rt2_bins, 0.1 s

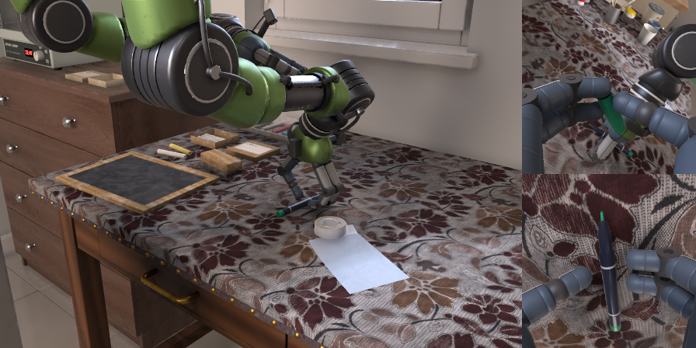R 469 -155 4, 0 1 -100, -10 -100 -1, 27, tips 0 -23 129, 12 22 131, -12 22 131. L 531 -87 221, 22 -90 -37, -88 -34 32, 3, tips 0 12 129, 12 -7 130, -12 -11 130. Camera -262 -691 418, 69 62 -37, 66 -75 -1

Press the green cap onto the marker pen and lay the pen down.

0 125 128 132 127 127 122 198 128 128 128 128 128 128 128 128 128 128 128 128 128 128 128 255 128 128 128 128 128 128 128 128 128
